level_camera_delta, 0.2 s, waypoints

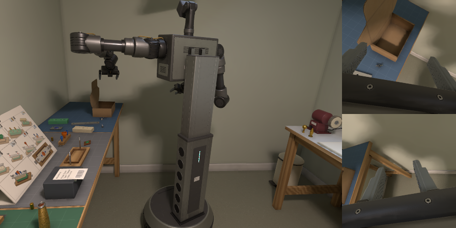R 47 398 1902, -59 51 63, 81 39 44, 50. L -456 253 1587, -30 67 68, 91 0 41, 110. Base. Camera 596, 2 31 95, 100 -6 0

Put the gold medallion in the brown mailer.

R500499498500500500500 L499500498500500500500 B561503567
